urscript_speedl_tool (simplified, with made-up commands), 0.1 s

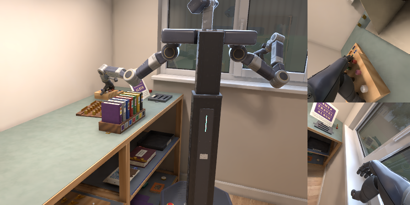R 738 300 2042, 0 99 14, -60 -11 79, 50, tips 15 14 124, 21 79 125, 4 79 125, -13 80 122, -27 82 109. L -356 559 2169, -29 95 9, -39 -3 -92, 96, tips 13 34 108, 21 -130 108, 4 -126 112, -13 -126 109, -28 -115 94. Base. Camera 590, 0 28 96, 100 -2 0

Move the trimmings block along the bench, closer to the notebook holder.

right: speedl(in_tool([0.005, 0.001, -0.003, 0.00, 0.00, 0.00]), a=5)
right: rq_move(122)
right: set_thumb([0.000, 0.000, 0.000])
right: set_index([0.000, 0.000, 0.000])
right: set_middle([0.000, 0.000, 0.000])
right: set_ring([0.000, 0.000, 0.000])
right: set_little([0.000, 0.000, 0.000])
left: speedl(in_tool([-0.004, 0.076, 0.000, -0.07, -0.06, 0.06]), a=5)
left: rq_move(0)
left: set_thumb([-0.012, 0.011, -0.005])
left: set_index([0.000, 0.000, 0.000])
left: set_middle([0.000, 0.000, 0.000])
left: set_ring([0.000, 0.000, 0.000])
left: set_little([0.000, 0.000, 0.000])
set_base([-0.001, 0.001, 0.01])
